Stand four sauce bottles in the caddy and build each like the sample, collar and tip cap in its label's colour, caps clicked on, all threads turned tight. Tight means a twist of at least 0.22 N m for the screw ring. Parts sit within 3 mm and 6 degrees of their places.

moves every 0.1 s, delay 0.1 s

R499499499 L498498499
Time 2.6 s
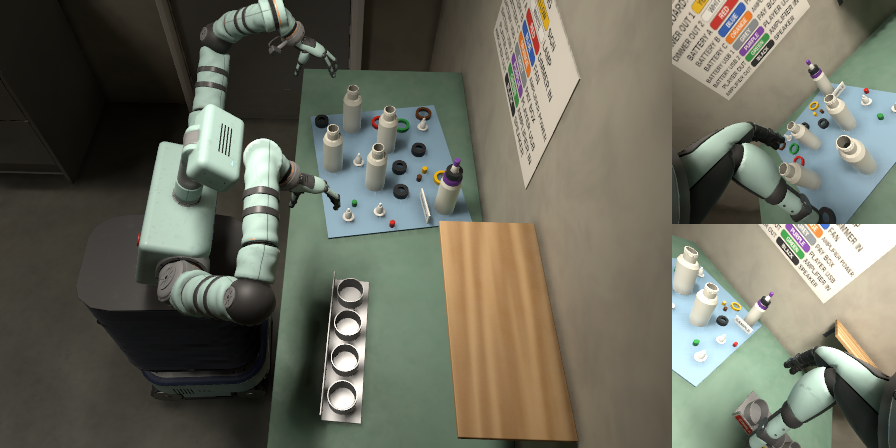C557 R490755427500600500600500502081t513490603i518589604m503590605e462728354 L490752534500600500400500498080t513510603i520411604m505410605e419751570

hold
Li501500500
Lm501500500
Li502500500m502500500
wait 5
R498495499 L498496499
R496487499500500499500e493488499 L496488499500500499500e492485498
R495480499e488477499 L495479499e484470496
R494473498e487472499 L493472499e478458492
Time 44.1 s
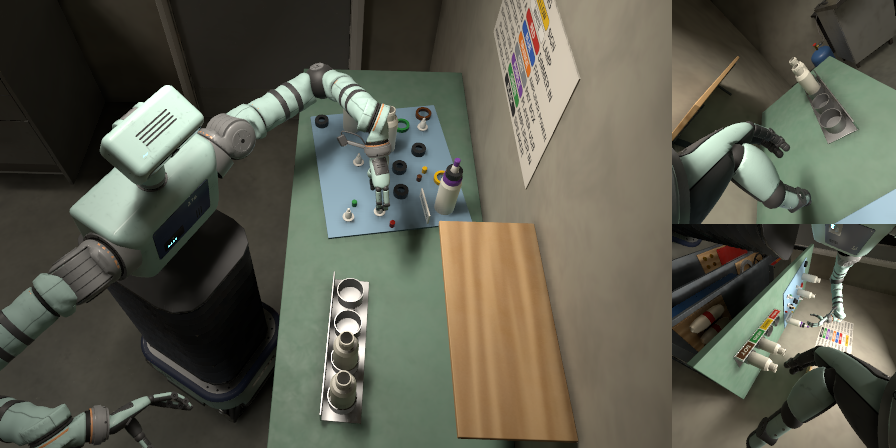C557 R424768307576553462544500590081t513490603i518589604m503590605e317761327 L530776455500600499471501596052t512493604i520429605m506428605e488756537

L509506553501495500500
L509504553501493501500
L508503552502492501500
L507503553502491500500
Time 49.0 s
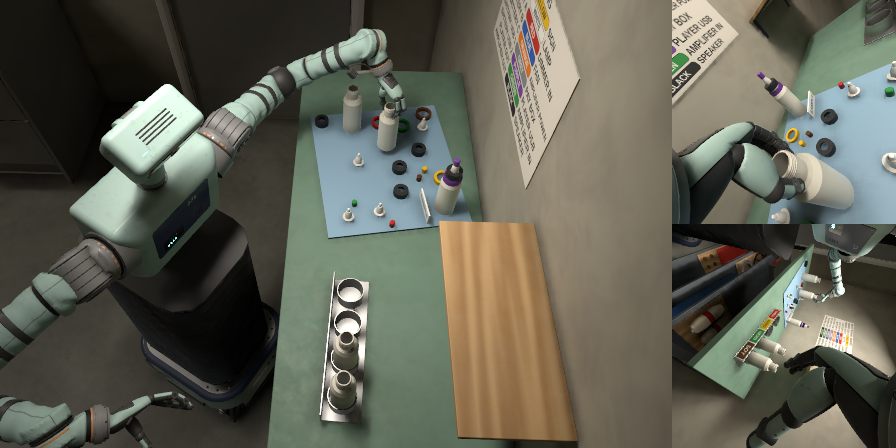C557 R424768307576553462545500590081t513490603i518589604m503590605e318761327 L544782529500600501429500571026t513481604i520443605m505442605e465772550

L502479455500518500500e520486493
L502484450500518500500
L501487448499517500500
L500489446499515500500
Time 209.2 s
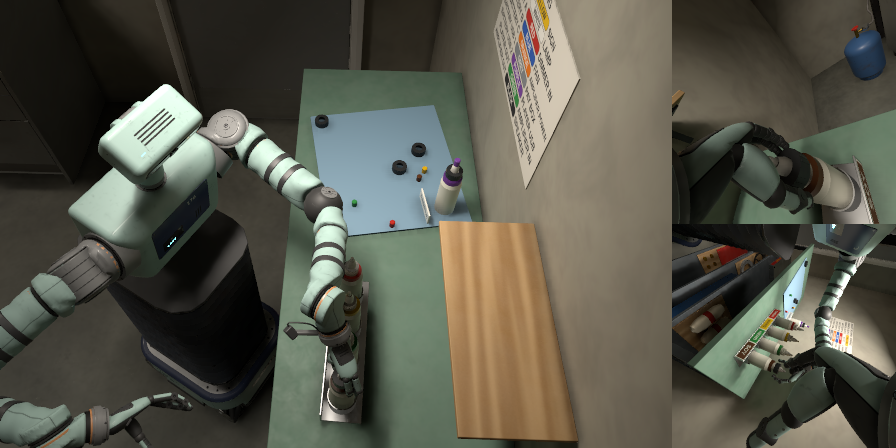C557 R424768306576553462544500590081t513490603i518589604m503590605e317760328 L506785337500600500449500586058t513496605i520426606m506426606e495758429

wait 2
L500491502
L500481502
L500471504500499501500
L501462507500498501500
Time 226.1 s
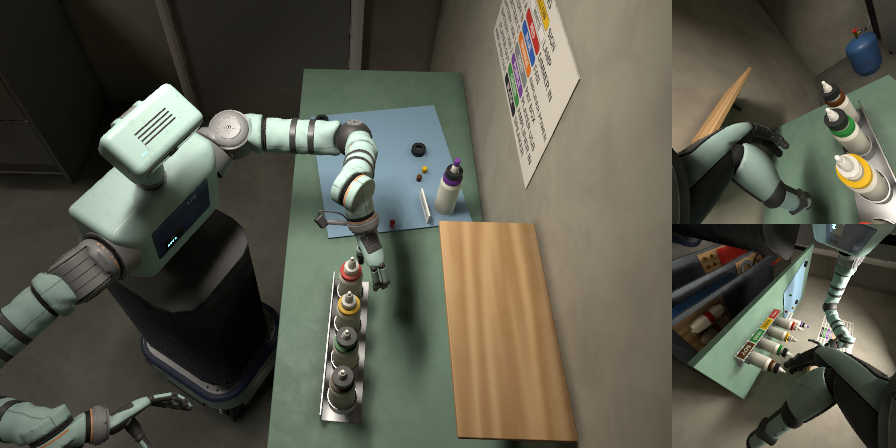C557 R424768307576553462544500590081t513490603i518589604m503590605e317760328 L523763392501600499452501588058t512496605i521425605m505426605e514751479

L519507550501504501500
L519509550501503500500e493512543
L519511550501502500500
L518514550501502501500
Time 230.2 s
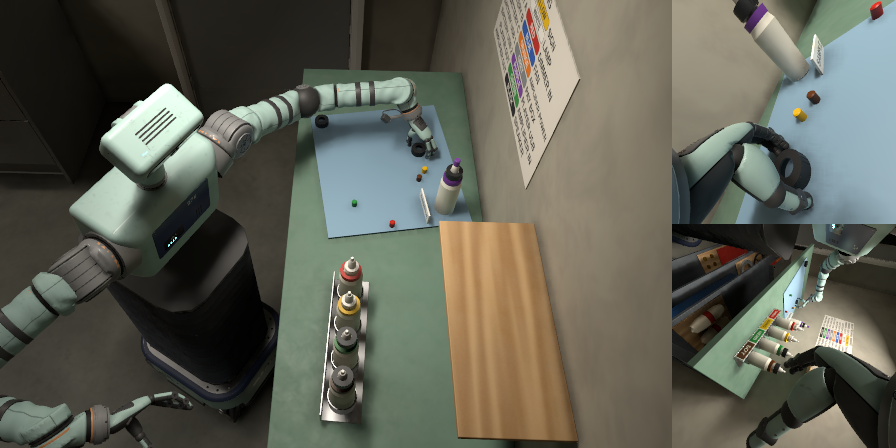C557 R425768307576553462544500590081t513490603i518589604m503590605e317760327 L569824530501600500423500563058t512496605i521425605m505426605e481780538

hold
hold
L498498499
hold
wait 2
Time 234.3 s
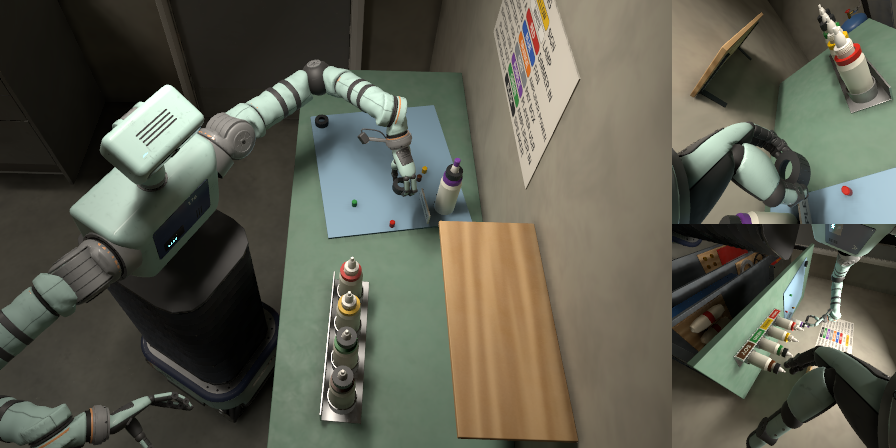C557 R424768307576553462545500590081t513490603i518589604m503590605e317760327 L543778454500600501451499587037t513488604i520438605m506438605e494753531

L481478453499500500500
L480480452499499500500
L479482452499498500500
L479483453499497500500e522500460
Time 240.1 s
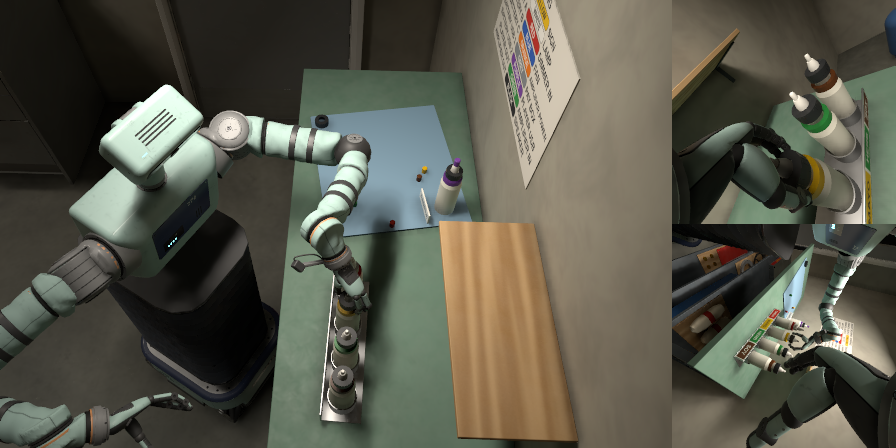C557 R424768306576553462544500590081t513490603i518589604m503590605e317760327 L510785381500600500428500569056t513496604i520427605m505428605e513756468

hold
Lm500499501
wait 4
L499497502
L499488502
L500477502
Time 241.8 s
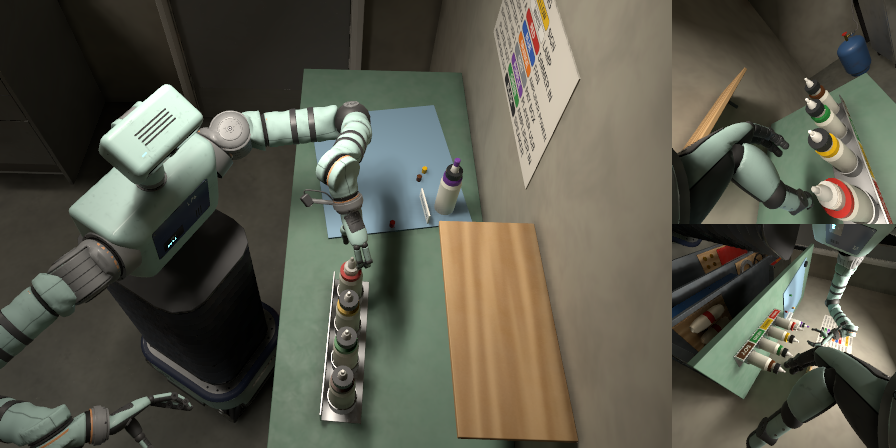C557 R424768307576553462544500590081t513490603i518589604m503590605e317761327 L513765406501600500458501591058t513496604i520425605m505425606e512751495

L501515552501510501500
L500517552501509501500
L499518552501508501500e471505554
L499519552501507501500e466502552
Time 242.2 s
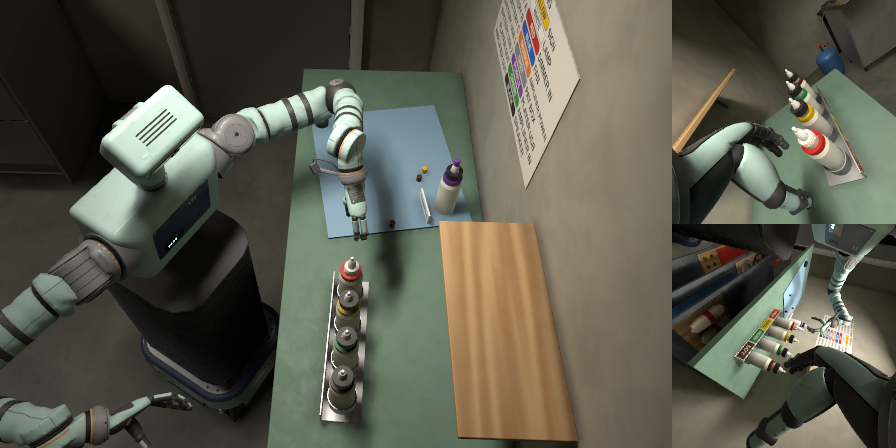C557 R424768307576553462544500590081t513490603i518589604m503590605e317760327 L514772428500600499471501596058t513496604i520425605m505425606e502754520

L498521552501505500500e461498549
L497522551501504500500e461504541
L495521550501504501500e463522534
L495521550e465536526
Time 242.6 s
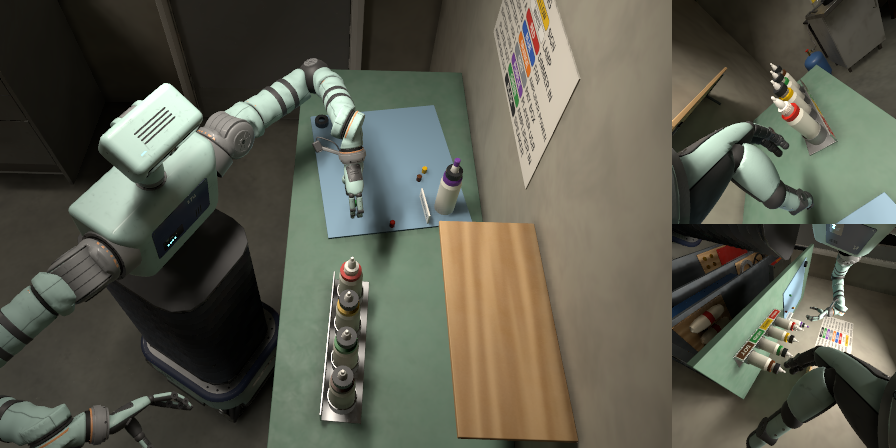C557 R424768307576553462544500590081t513490603i518589604m503590605e317760327 L513781450500600498478502598058t513496604i520425605m505425606e485759539

L496521551
L495521551
L493520551502498500500
L492520551502497500500
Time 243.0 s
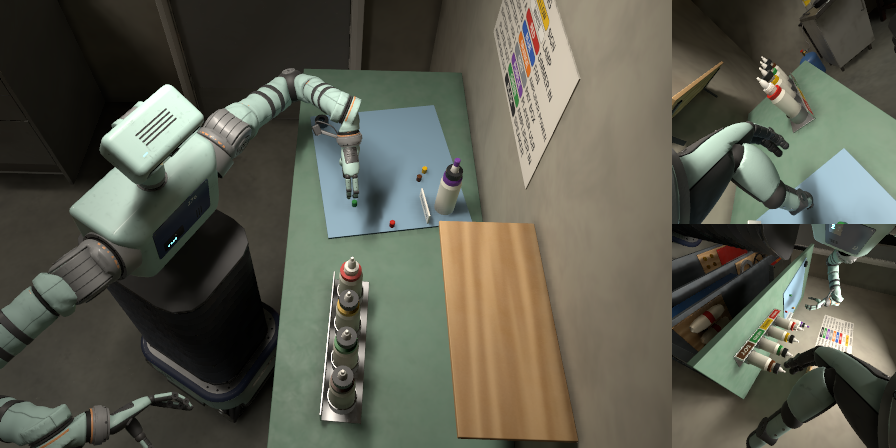C557 R425768307576553462544500590081t513490603i518589604m503590605e317760327 L511790472501600498478502598058t513496604i520425605m505425606e467776548

L492519551502496501500
L492519551502495501500e458519506
L491519551502493501500e458518503
L491518551502492501500
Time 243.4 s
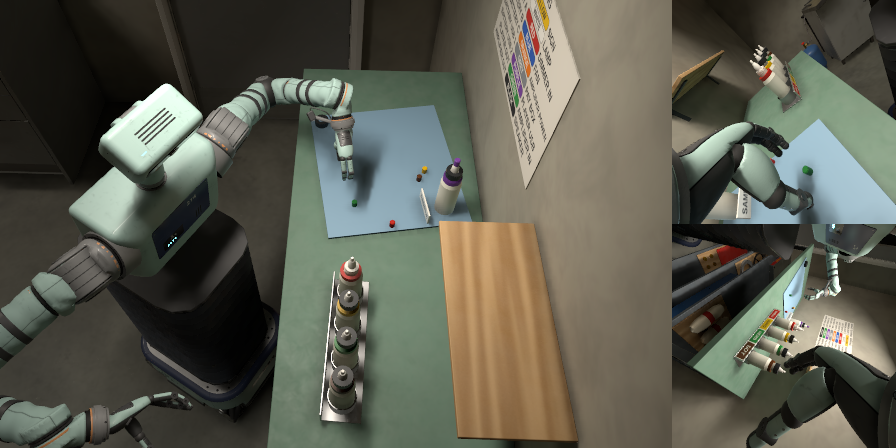C557 R424768307576553462544500590081t513490603i518589604m503590605e317760327 L508799495500600499471501596058t513496604i520425605m505425606e447786551

L490517551502491500500
L489516552501489500500
L488514552501488501500e466509496
L488513552501487501500
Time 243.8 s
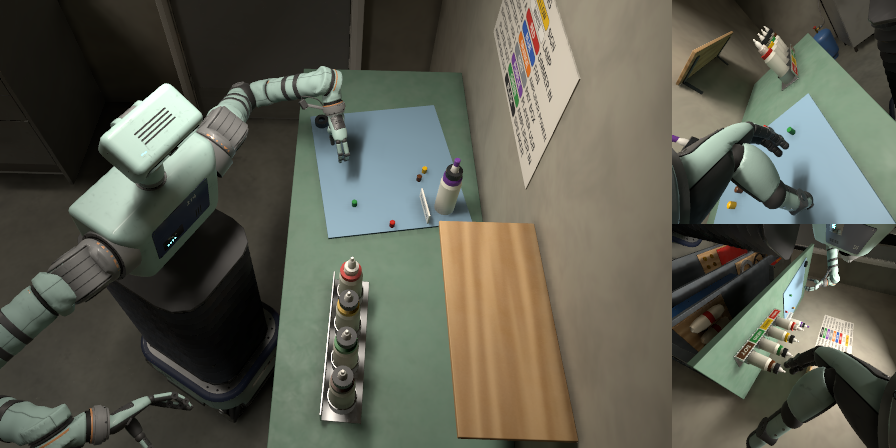C557 R424768307576553462544500590081t513490603i518589604m503590605e317760327 L504806517501600499457501590058t513496604i520425605m505425606e431791551

L487512552501486501500
L486511552502485501500
L485509553501483501500
L485506552501482501500e481504494
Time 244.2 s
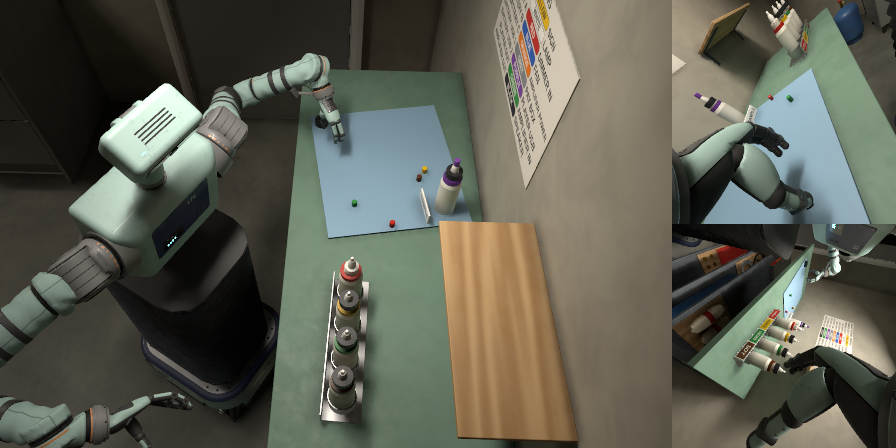C557 R424768307576553462544500590081t513490603i518589604m503590605e317760327 L498811543500600499435501576058t513496604i520425605m505425606e420792549

L485504549501482500500
L486504545501483501500
L488504535501486501500
L492504523501490500500
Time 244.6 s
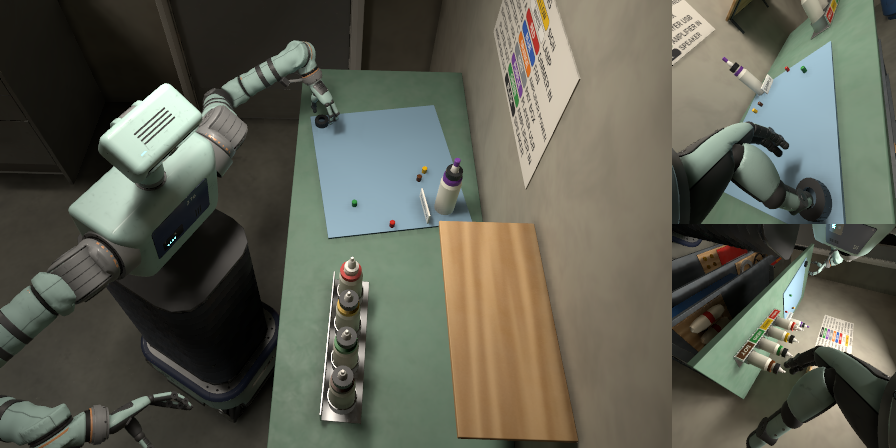C557 R424768307576553462544500590081t513490603i518589604m503590605e317760327 L493813559500600499421501561058t513496604i520425605m505425606e415793547

L496502511
L498500503501498501500
hold
hold
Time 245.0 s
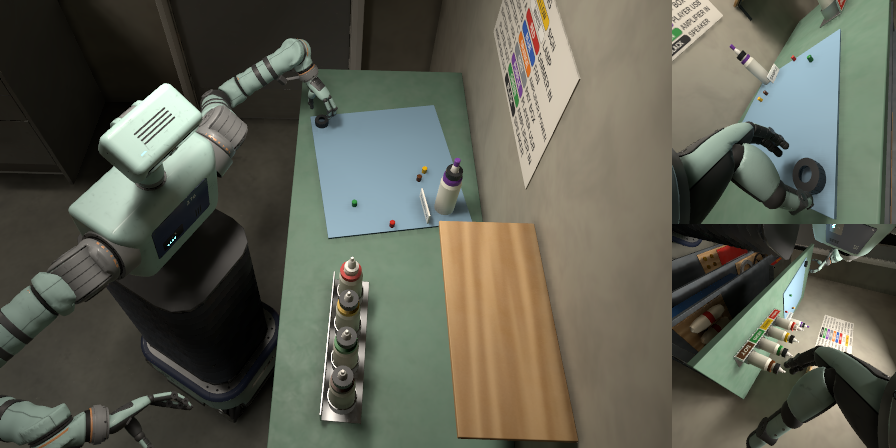C557 R424768307576553462544500590081t513490603i518589604m503590605e317760327 L492813561500600500418500557058t513496604i520425605m505425606e414793547

hold
hold
hold
L501500500
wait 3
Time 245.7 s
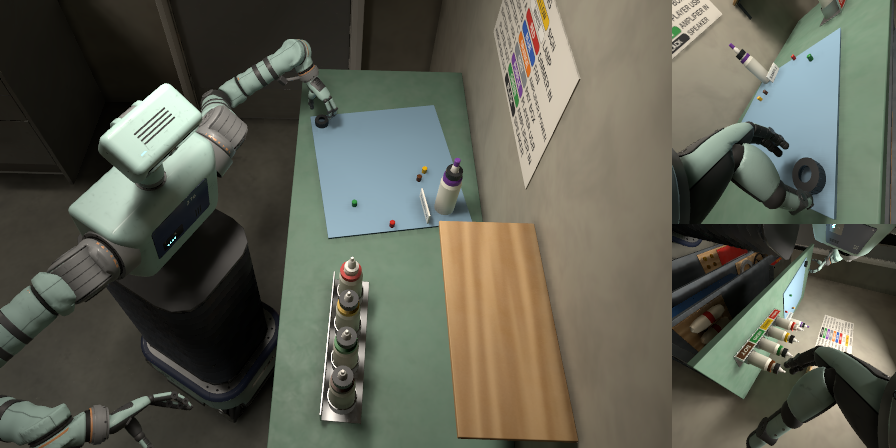C557 R424768307576553462544500590081t513490603i518589604m503590605e317760327 L493814561500600500418500557058t513496604i520425605m505425606e414793547

L500505500
L500512499
L500517499e503515491
L501518500
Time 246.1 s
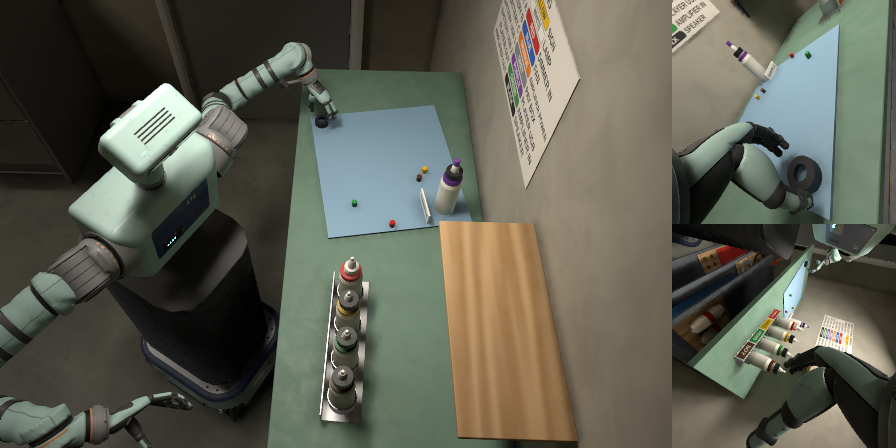C557 R424768307576553462544500590081t513490603i518589604m503590605e317760327 L493820561500600500418500557058t513496604i520425605m505425606e415797545

L501515500
L500510500
L499504500
hold
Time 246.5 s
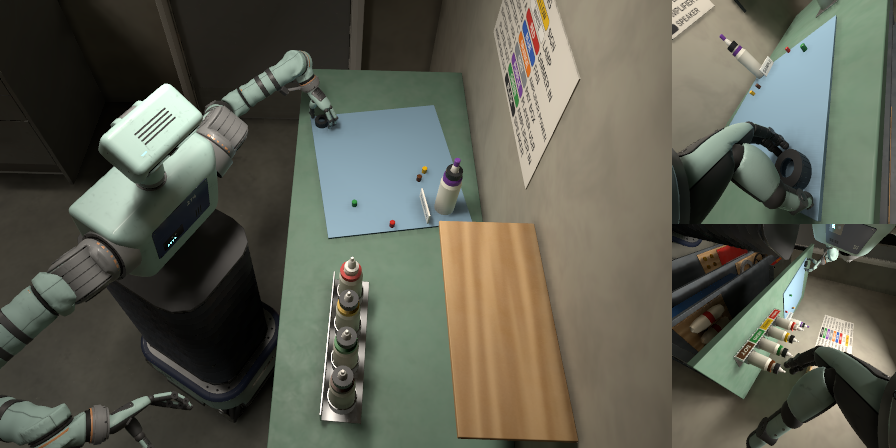C557 R424768307576553462544500590081t513490603i518589604m503590605e317760327 L493824561500600500418500557058t513496604i520425605m505425606e415800542

L500499500
hold
Lt500497500i500504500m500503500
Lt500495500i500506500m500505500
Lt500495500
Lt500495500i500506500m500505500
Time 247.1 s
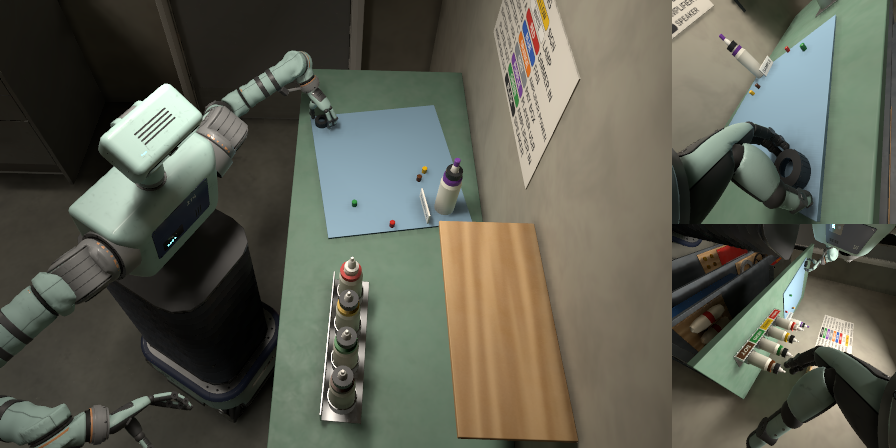C557 R424768307576553462544500590081t513490603i518589604m503590605e317760327 L493824561500600500418500557051t513493604i520429605m505429606e415800542

Lt500495500i500505500m500505500
Lt500496500i500505500m500505500
Lt500496500i500505500m500506500
Lt500496500i500505500m500506500
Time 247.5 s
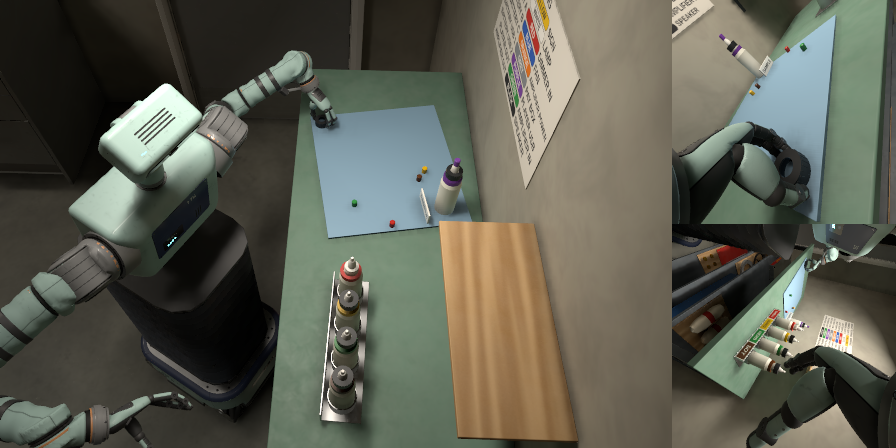C557 R424768307576553462544500590081t513490603i518589604m503590605e317760327 L493824561500600500418500557041t513488605i520435605m505434606e415800542

Lt499500500i499500500m500501499
Lt500491499i499502500m500503499
Lt501483497i499506499m500506498
Lt502478495i499510498m500509497
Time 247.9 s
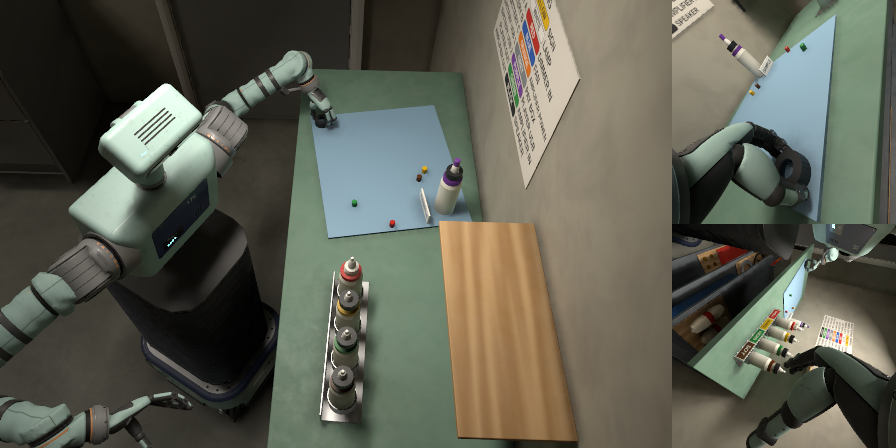C557 R424768307576553462544500590081t513490603i518589604m503590605e317760327 L493824561500600500418500557038t513487604i520436605m505436605e415800542

Lt501480496m500510497
Lt501479496i499512498m500512497
L499497500
L500487499499502500500i499511498
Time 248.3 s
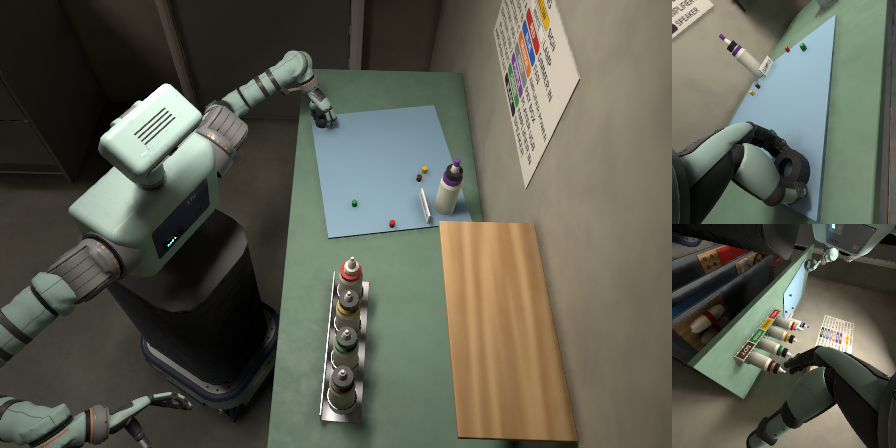C557 R424768307576553462544500590081t513490603i518589604m503590605e317760327 L493824561500600500418500557037t513487604i520438605m505437605e415800543

L502476496499504500500
L505468484500507500500
L509465470500509499500e504483512
L513469460500510500500e509487510
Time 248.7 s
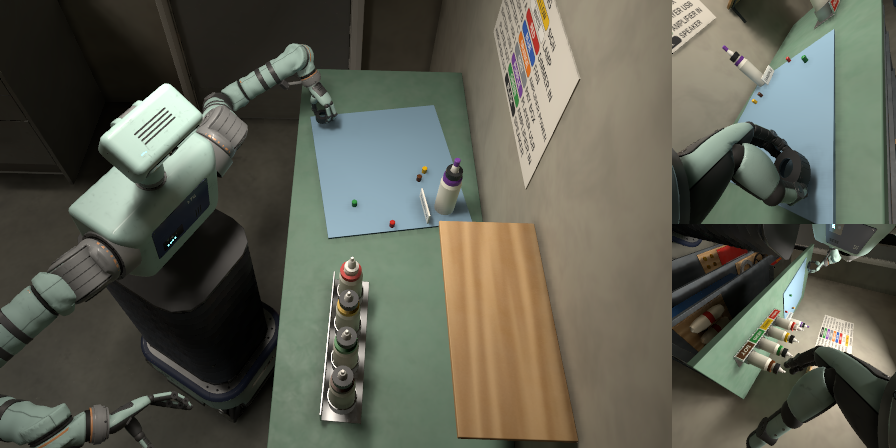C557 R424768307576553462545500590081t513490603i518589604m503590605e317760327 L495813556500600500423500563037t513487605i520438605m505437605e416792548

L515474454499509500500e513489509
L516479451499509500500e515491508
L516483451499508500500e519493507
L516486450499507500500e523495506
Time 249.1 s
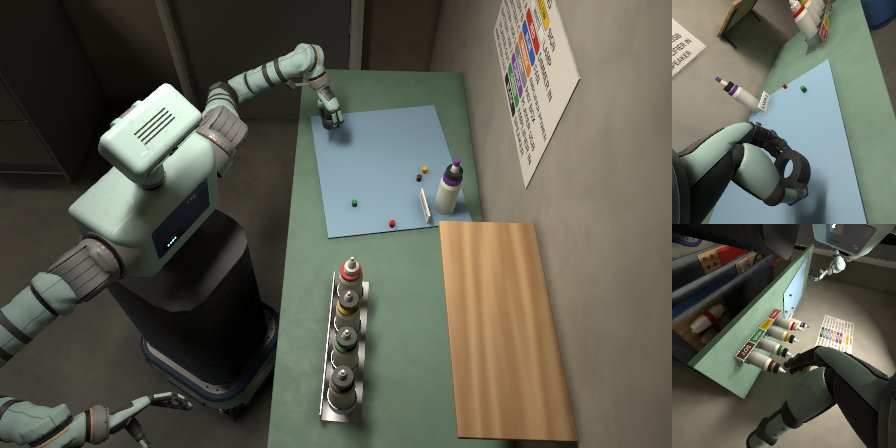C557 R424768307576553462545500590081t513490603i518589604m503590605e317760327 L501803535500600501432499574037t513487605i520438605m505437605e423787552

L516488449499506499500e527497504
L516488448499506499500e530496504
L515488448499505500500e534493503
L514489448499504500500
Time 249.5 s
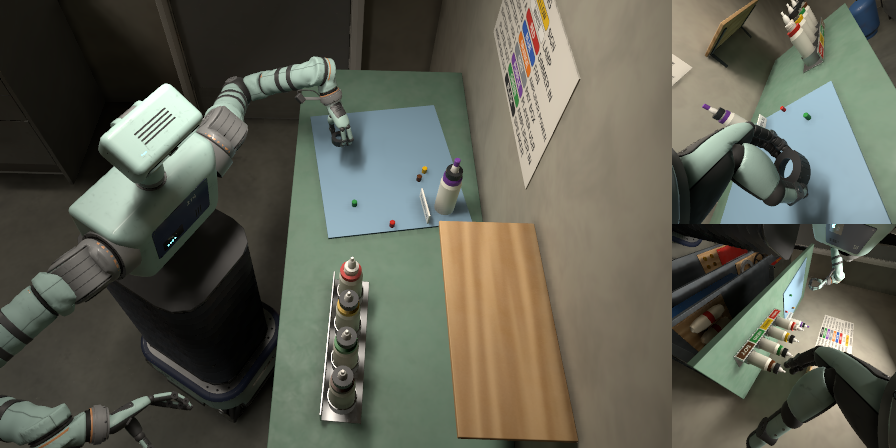C557 R424768307576553462545500590081t513490603i518589604m503590605e317760327 L508798513499600501439499580037t513487605i520438605m505437605e437784554

L514490448499504499500
L513490448
L512489447499502499500
L511488447e546483491
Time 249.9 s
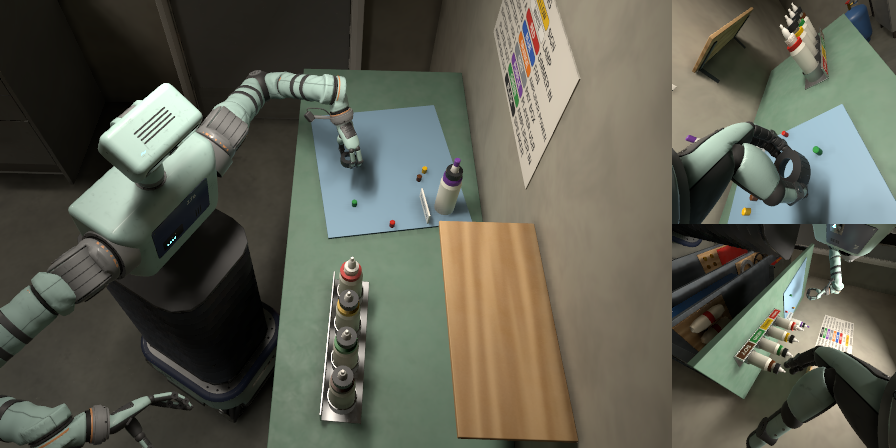C557 R424768307576553462545500590081t513490603i518589604m503590605e317760327 L514794489499600501443499582037t513487605i520438605m505437605e455777553

L510487447
L509486447498500499500
L507485447
L504484447498499499500
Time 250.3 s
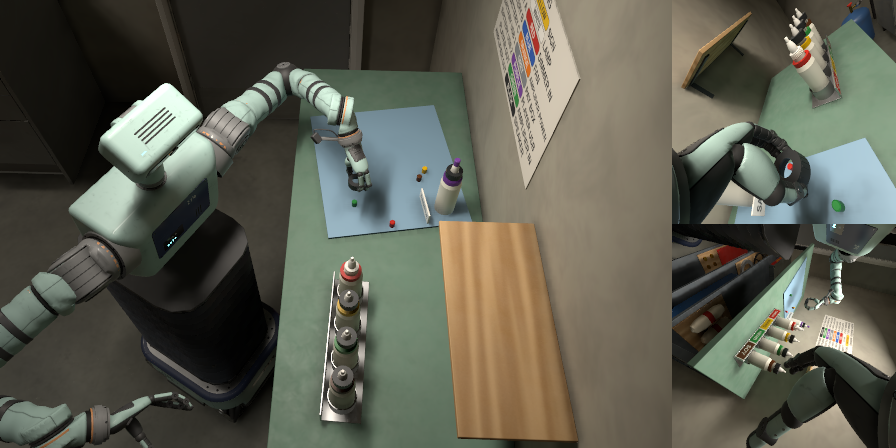C557 R425768307576553462545500590081t513490603i518589604m503590605e317760327 L518789465499600501444499583037t513487605i520438605m505437605e476762546

L503484448498498499500e537443472
L502484456498497499500e532466472
L501484464498497499500e532503472
L500485465498497500500t502478495e535522466
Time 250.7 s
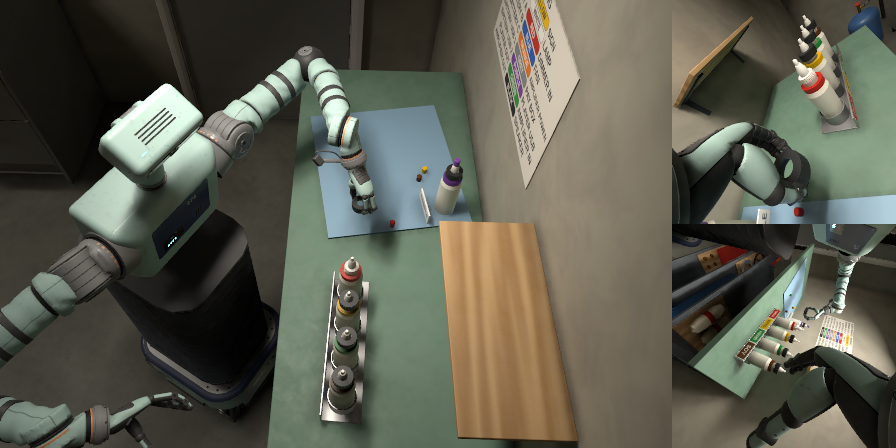C557 R424768306576553462545500590081t513490603i518589604m503590605e317760327 L519783445500600501441499581037t513487605i520438605m505437605e491749534

L499482459498496500500
L495478452499495499500
L491478449500495499500
L490476450499494499500
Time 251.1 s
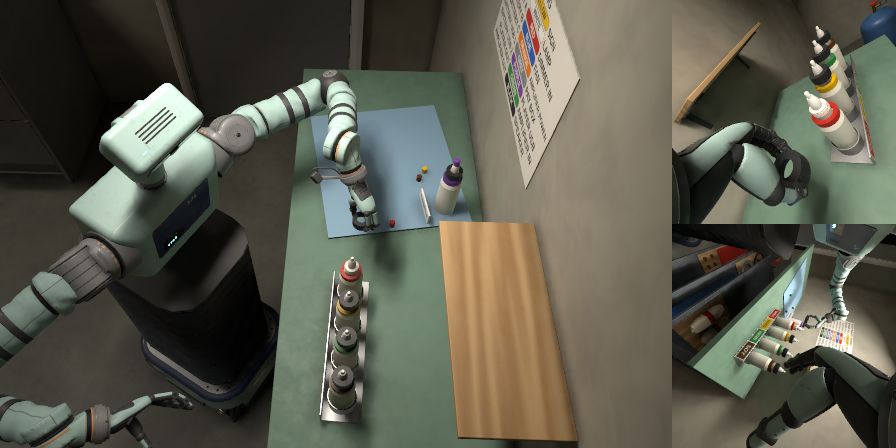C557 R425768307576553462545500590081t513490603i518589604m503590605e317760327 L518776426499600500436499577037t513487605i520438605m505437605e507753511

L488479454499493499500
L487485460499493499500
L490500474499494500500
L494514487499495500500e504511482
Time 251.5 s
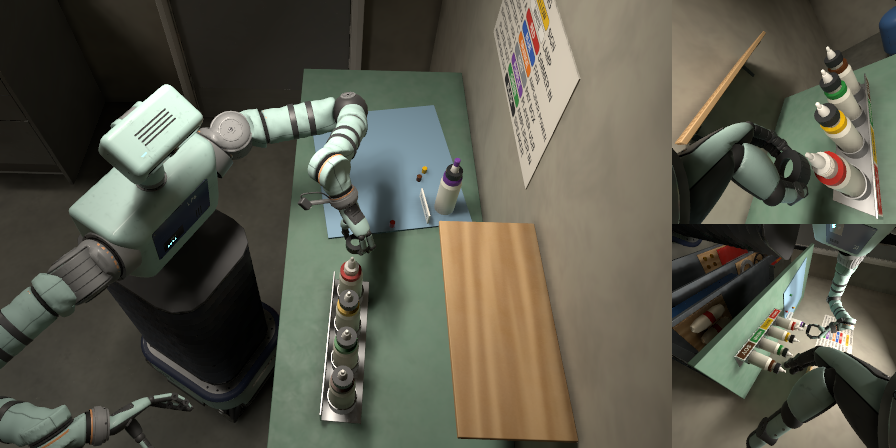C557 R424768306576553462545500590081t513490603i518589604m503590605e317760328 L513769406500600501428500570037t513487604i520438605m505437605e513748491

L497520496499496500500
L500518500499497500500
L500509501
hold
